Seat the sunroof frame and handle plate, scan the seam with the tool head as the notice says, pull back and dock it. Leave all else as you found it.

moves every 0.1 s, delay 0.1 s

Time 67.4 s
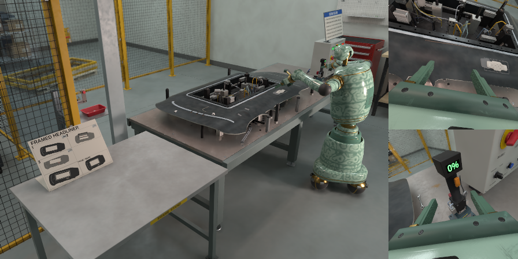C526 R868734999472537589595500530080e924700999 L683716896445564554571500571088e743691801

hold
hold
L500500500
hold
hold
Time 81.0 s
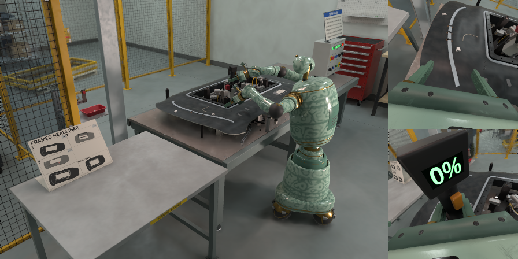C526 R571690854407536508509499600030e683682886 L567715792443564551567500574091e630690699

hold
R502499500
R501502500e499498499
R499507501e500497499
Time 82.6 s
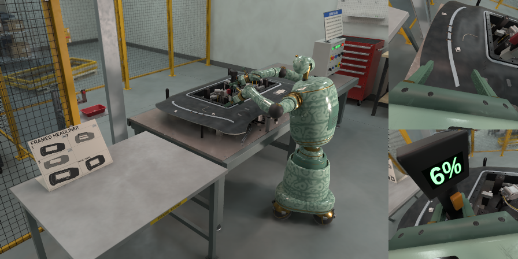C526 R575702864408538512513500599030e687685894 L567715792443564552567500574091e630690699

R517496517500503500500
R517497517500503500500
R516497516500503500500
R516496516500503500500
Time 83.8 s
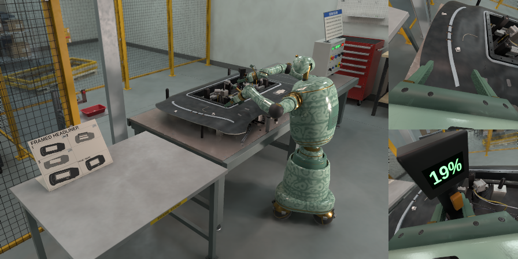C526 R594702886411538524526500597030e704682913 L567715792443564552567500574091e630690699

R517496516500503501500
R516496516500503501500
R516496516500503500500
R517496516500503500500
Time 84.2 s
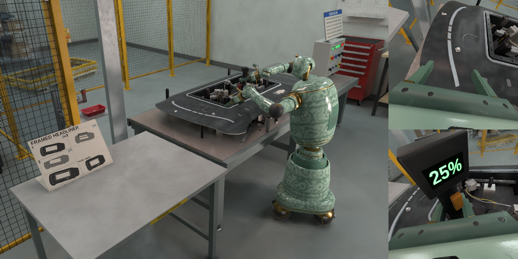C526 R601702893412538528530500595030e710682918 L567715792443564552567500574091e630690699

R517496516500503500500
R517496516500503500500
R517496516500503501500e517497508
R516496516500503501500e517499508
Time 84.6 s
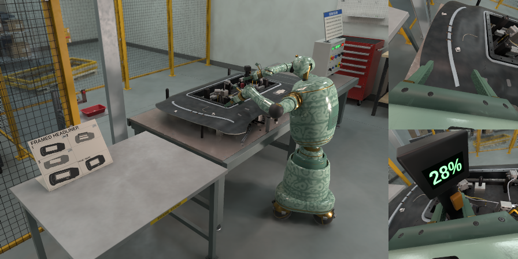C526 R609702902413538532535500594030e717682922 L567715792443564551567500574091e630690699

R516497516500503500500e516499507
R517497516500503500500e517499507
R517497516500502500500e518500507
R517497516500503500500e517500506
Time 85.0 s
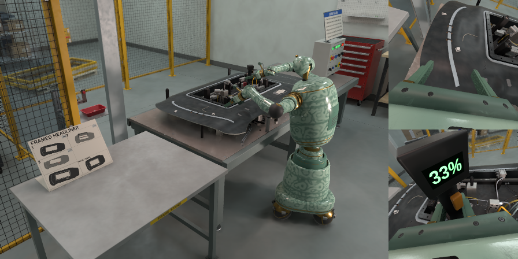C526 R616702909415538536539500592030e724682925 L567716792443564551567500574091e630690699

R517497516500503500500e516500505
R516497516500503500500e518501506
R516497516500503500500e517501505
R517496516500503500500e516501504
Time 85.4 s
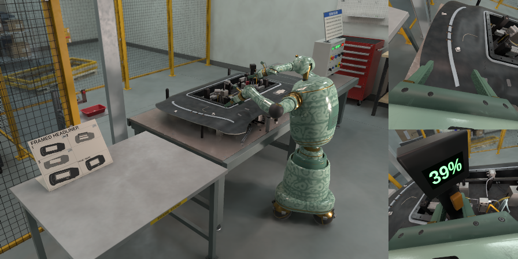C526 R622702916416538539542500591030e732682928 L567715792443564551567500574091e630690699

R517496515500503501500e517501504
R517496516500503501500e517500503
R516496516500503500500
R517496515500503500500
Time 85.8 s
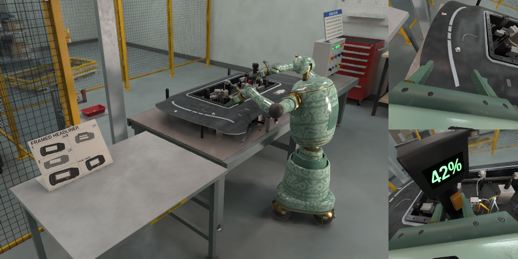C526 R629702924418538543547500588030e740683930 L567715792443564551567500574091e630690699

R517497515500503500500
R516497516500503500500
R515497515
R510496508500501501500
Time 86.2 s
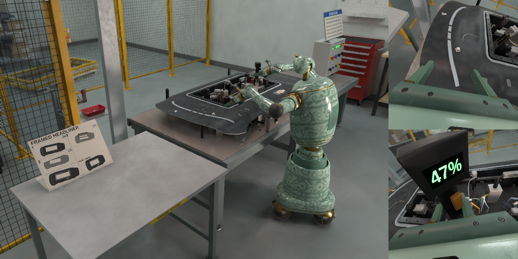C526 R635702931420538546550500587030e747685931 L567715792443564551567500574091e630690699

hold
R501497498
hold
hold
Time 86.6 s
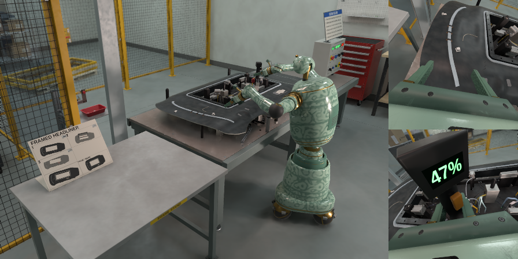C526 R638702933420538547551501586030e750686931 L567715792443564551567500575091e630690699

R502496499
R505496502500501500500
R511496509500502500500
R516496515500503500500
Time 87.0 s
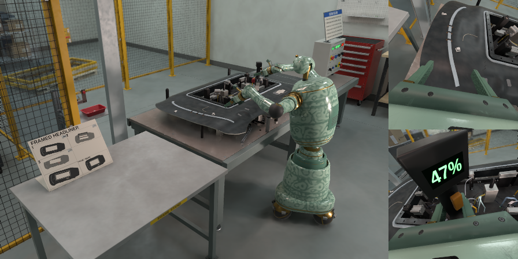C526 R639702934421538548552500586030e750686931 L567715792443564551567500574091e630690699

R518497517501503500500
R517497516501503500500e515500499
R516497515500503500500e517499499
R516495515500503501500
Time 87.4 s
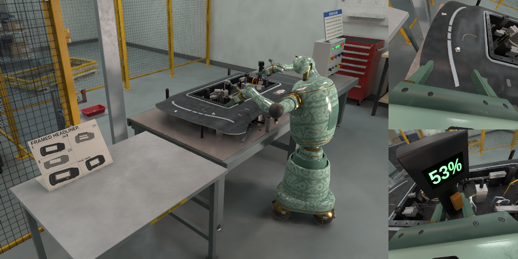C526 R645702941423538551555500583030e757687931 L567715792443564551567500574091e630690699

R517497516500503500500
R517497516500503500500
R517497515500503500500
R517496515500503500500
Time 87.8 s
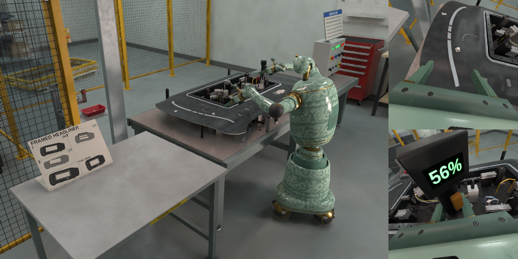C526 R653702950425538555559500581030e764688931 L567715792443564551567500574091e630690699

R517496515500503501500
R516497515500503501500
R516497515500503500500
R517496515500503500500
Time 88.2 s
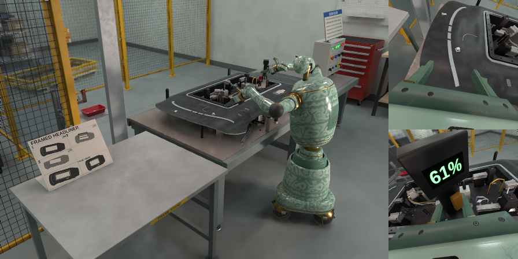C526 R659702956427538558562500578030e770690930 L567715792443564551567500574091e630690699

R517496515500503500500
R517497516500503500500
R516497516500503500500e511500497
R517496515500503500500e512500496
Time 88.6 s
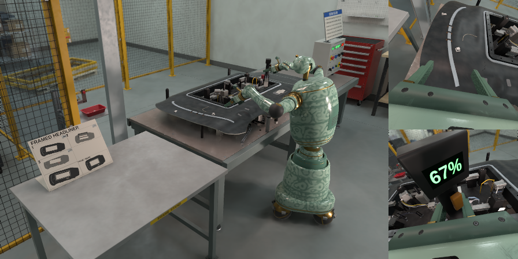C526 R666702964430538561566500575030e775692929 L567715792443564551567500574091e630690699

R517495514501503501500e512502496
R517496515501503501500
R517498515500503500500
R516497516500503500500
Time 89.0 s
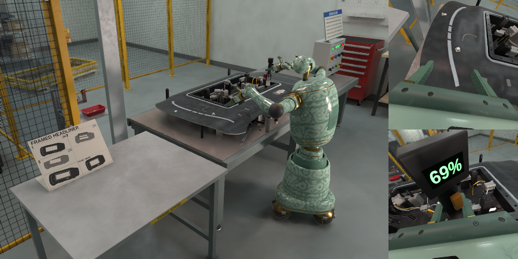C526 R673702972433538564569500572030e780693927 L567715792443564551567500574091e630690699

R516496515500503500500
R517496515500503500500
R517496514500503500500
R517497515500503500500
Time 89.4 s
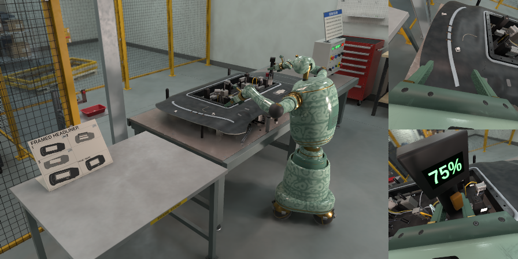C526 R680702979436538567573500569030e784694926 L567715792443564551567500574091e630690699

R516496515
R516496515500502501500
R517496515500504501500
R517496515501504500500
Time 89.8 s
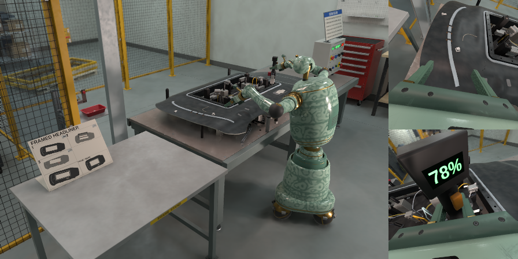C526 R686702986438538569574501567030e787696925 L567715792443564551567500574091e630690699

R517496515501503500500
R517497515500503500500
R516497514500503500500
R516496514500503500500
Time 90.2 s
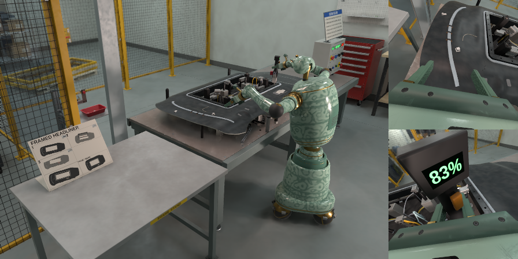C526 R694702995442538572578500562030e789697923 L567715793443564551567500574091e630690699

R517495514500503500500
R517496515500503500500
R517496515500503500500
R516496514500503500500
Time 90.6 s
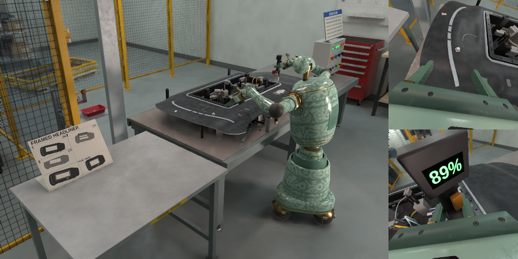C526 R700702999445538575581500559030e790697923 L567715792443564551567500574091e630690699

R516496514
R517496514501502501500
R517496515501503500500
R516496515500504500500
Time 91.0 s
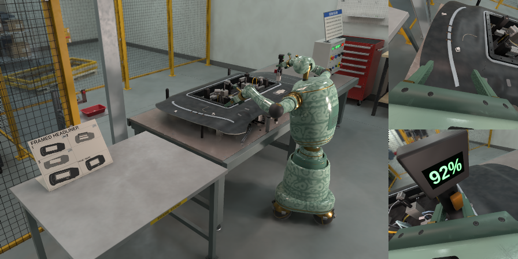C526 R708702999448537577583500556030e791698922 L567715793443564551567500574091e630690699

R516496514500503500500
R516496514500503500500
R517496514500503500500
R515496513500503500500e499497501
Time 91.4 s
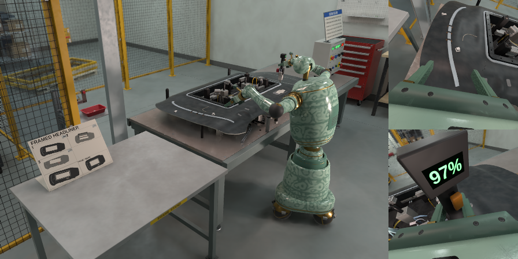C526 R715702999452538579586500552030e791698923 L567715793443564551567500574091e630690699

R514496511e499497501
R511495508501502500500e499498501
R508496504e500499501
R504495502e500498500
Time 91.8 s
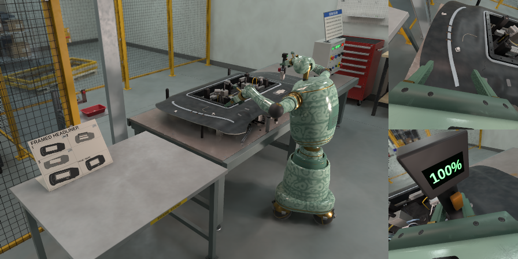C526 R720702999455538581587500549030e790697923 L567715793443564551567500574091e630690699

R502496499
hold
hold
hold
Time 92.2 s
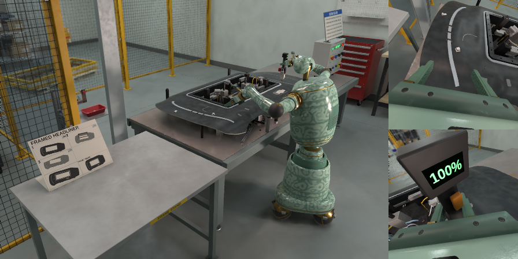C526 R721702999455538581587500549030e790696923 L567715792443564551567500575091e630690699

hold
hold
R500496496
hold
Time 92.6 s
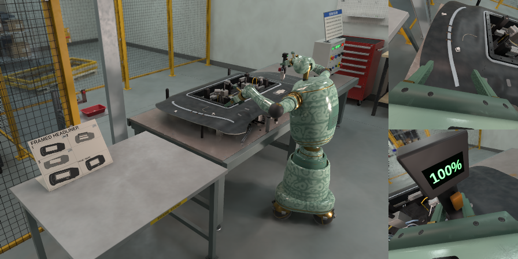C526 R721702999455538581587500549030e790696923 L567715793443564551567500574091e630690699

R500496497
hold
hold
R500490498
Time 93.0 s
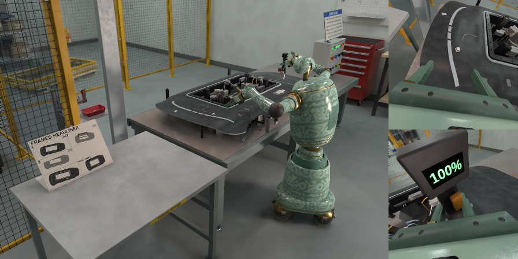C526 R720702999455538581587500549030e790696923 L567715793443564551567500574091e630690699

R501483498
R501471497
R501461497500500501500
R500451497
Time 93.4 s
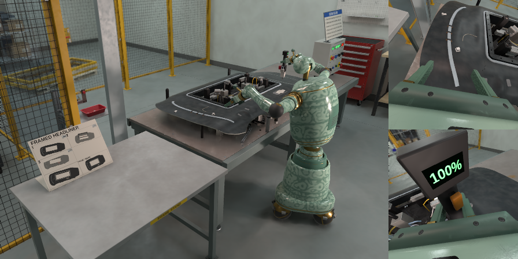C526 R721696999455538581587500549030e789695923 L567715793443564551567500574091e630690699

R501445498
R501443498
R501446497501500500500
R504454494e487477501
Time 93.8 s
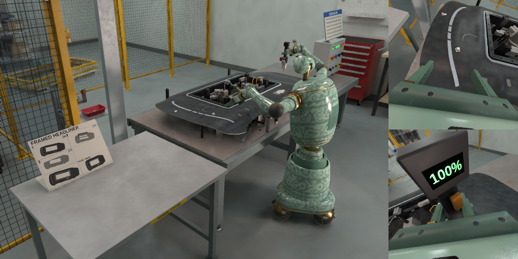C526 R721673999454539580587500549030e783688926 L567715793443564551567500575091e630690699

R508464491
R516476484501499501500
R523487476
R532493470500498501500
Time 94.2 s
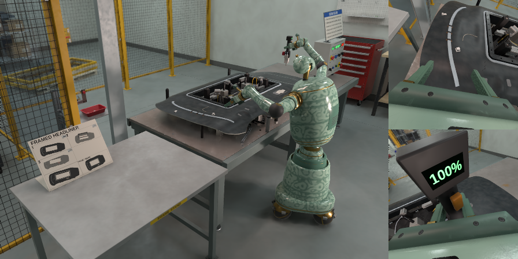C526 R724661999454539580587500550030e781682925 L567715792443564551567500574091e630690699

R536496465500497501500
R537498463500497500500
R537498463500497500500
R538497463500497501500
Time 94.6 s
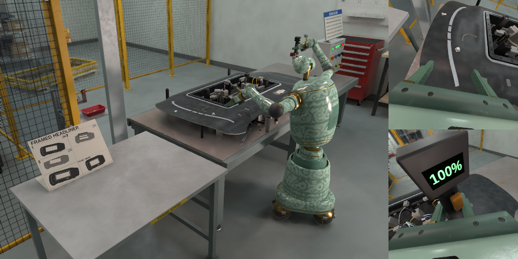C526 R741660999451539578585499553030e795690919 L567715793443564551567500574091e630690699

R538497463500497501500
R538498463500497500500
R537498463500497500500
R533497467500497501500
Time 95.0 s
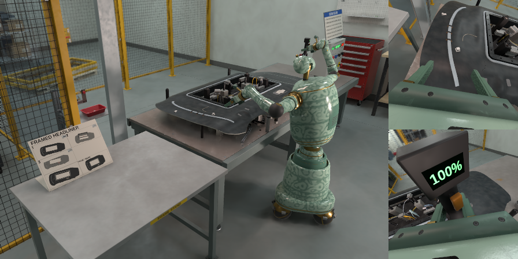C526 R758660987448539576582500557030e805699913 L567715792443564551567500574091e630690699

R528497472500497501500
R519498480
R511498487
R505498494
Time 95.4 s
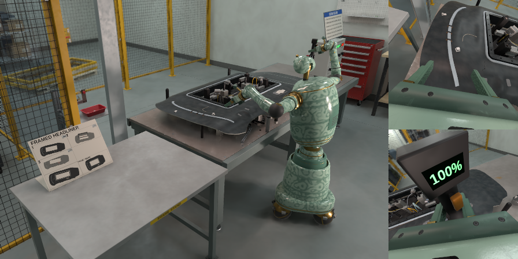C526 R768660977445538575581500559030e809705908 L567715792443564551567500574091e630690699

hold
hold
hold
R500497497
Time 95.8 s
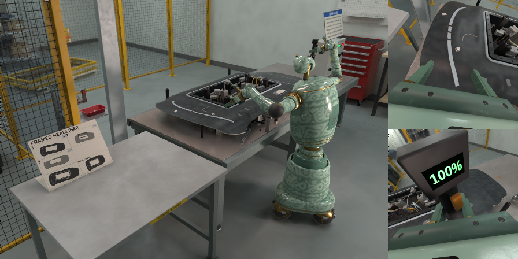C526 R769660976445538575581500559030e810705908 L567715792443564551567500574091e630690699

hold
B500499500
B500496500
B499492500
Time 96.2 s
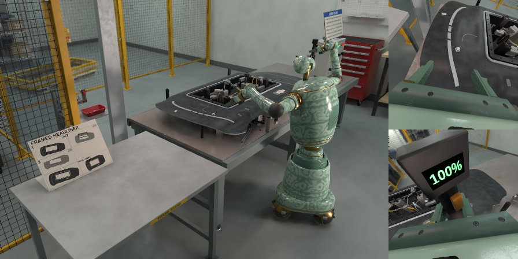C526 R769660976445538575581500559030e810705908 L567715793443564551567500574091e630690699

B498487500
B498482500
B497477500
B497473500
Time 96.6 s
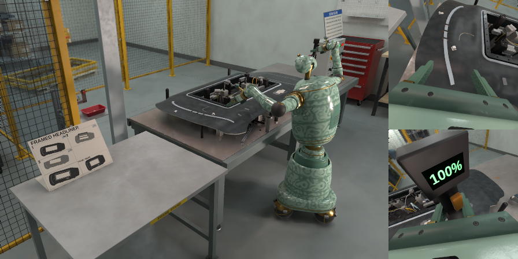C526 R774660979445538575581500559030e814705911 L571715796443564551567500574091e634690703

B496469500
B496466500
B495462500
B495458499
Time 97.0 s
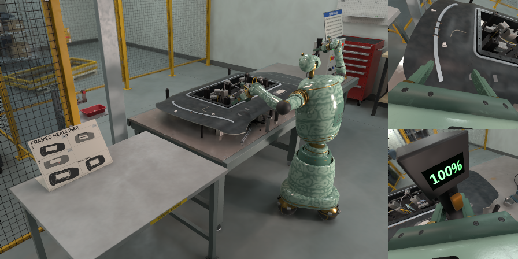C526 R784660988445538575581500559030e824705920 L581715805443564551567500574091e644690712

B495455499
B494453500
B494450500
B494448500
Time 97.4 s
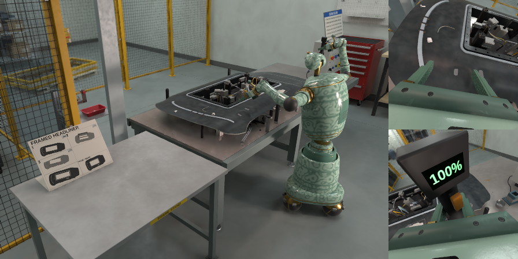C526 R799660999445538575581500559030e839705933 L596715818443564551567500574091e659690725

B493446500
B493445500
B493444500
B493444499
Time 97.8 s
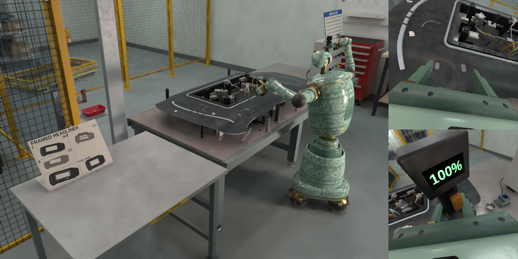C526 R817660999445538575581500559030e857705948 L614715834443564552567500574091e677690741

B493443499
B493443500
B494444500
B494445500
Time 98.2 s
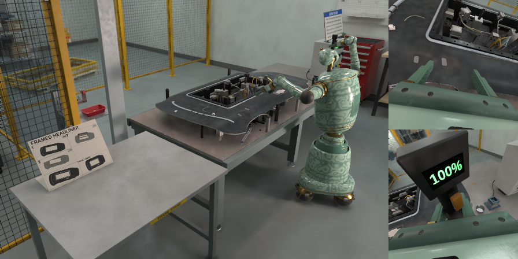C526 R838660999445538575581500559030e876705965 L636715852443564552567500574091e695690757

B493446500
B493448500
B494450500
B495453499
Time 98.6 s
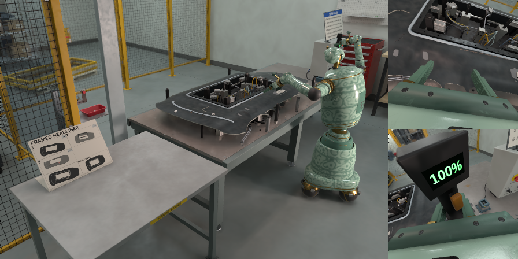C526 R854660999445538575581500559030e894705980 L651715866443564552567500574091e713690773

B495455500
B495458500
B495462500
B496466500
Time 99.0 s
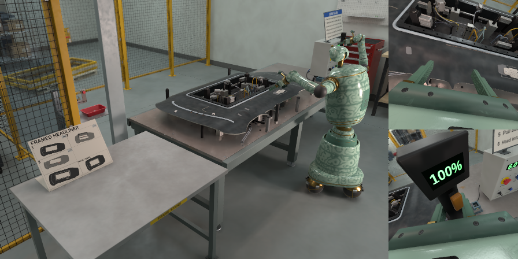C526 R871660999446538575581500559030e909705994 L668715881443564552567500574091e728690786

B496469500
B496473499
B497477500
B498482500
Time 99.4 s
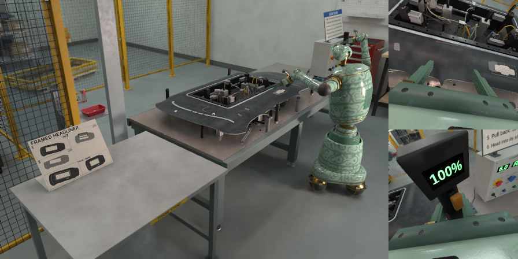C526 R881660999446538575581500559030e920705999 L678715890443564552567500574091e739690795

B499487500
B499491500
hold
hold
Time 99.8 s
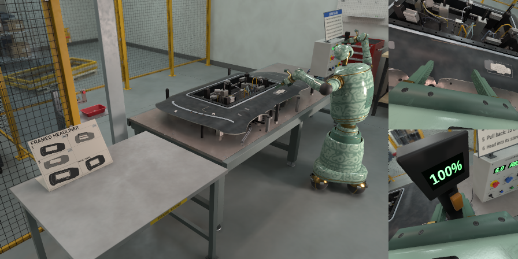C526 R885660999446538575581500559030e925705999 L682715893443564552567500574091e744690799

hold
hold
hold
hold
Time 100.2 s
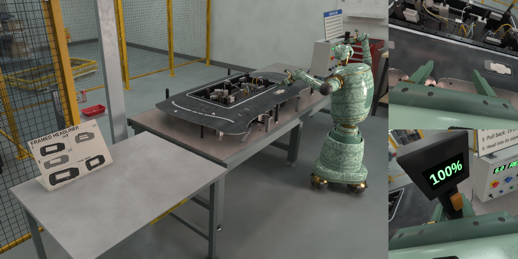C526 R885660999446538575581500559030e925705999 L682715893443564552567500574091e744690800

hold
R498500502
R496505508500501500500
R494511517500503500500
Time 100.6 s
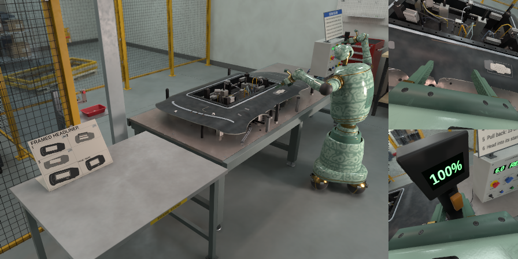C526 R884661999446538575581500559030e925706999 L682715893443564552567500574091e744690800

R491517525500504500500
R488523532500505500500
R486526536499506499500
R486527537499506499500
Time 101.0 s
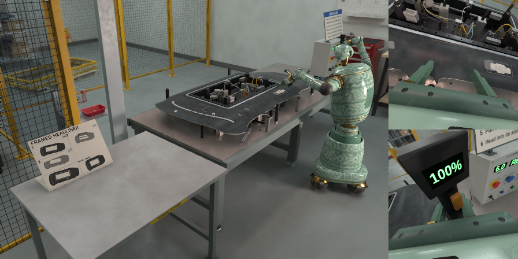C526 R879671999451538578585501553030e925707999 L682715893443564552567500574091e744690799

R485527537500506499500
R486527537500507499500
R486527537500506500500
R486527538500506500500
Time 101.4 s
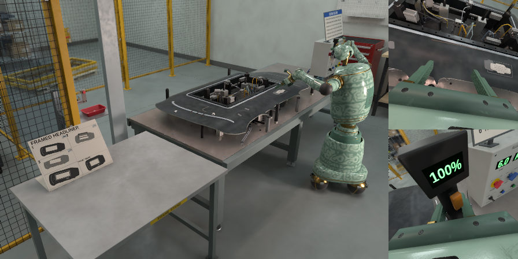C526 R873683999458539582589500546030e923705999 L682715893443564552567500574091e744690799

R486526537499506499500
R486526536500506499500
R486526535500506499500
R489528531500506499500
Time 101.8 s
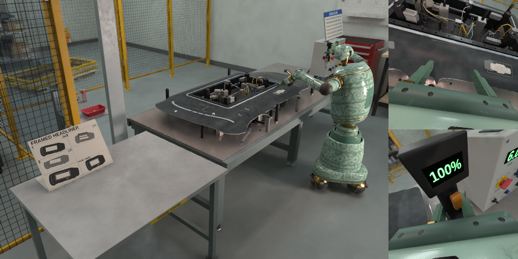C526 R866698999466539585593501537030e916700999 L682715893443564552567500574091e744690799

R491529524500505500500
R495531514
R497531506500501499500
R500529501
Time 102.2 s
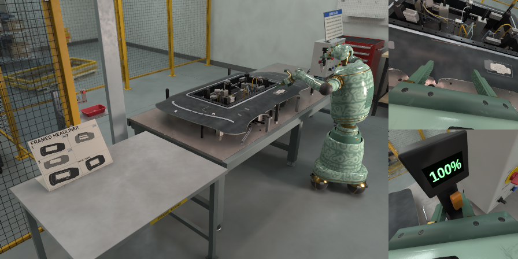C526 R862712999470539587595501532030e908698999 L682715893443564552567500574091e744690799

R500525498
R501517497
R501508497
R501501497
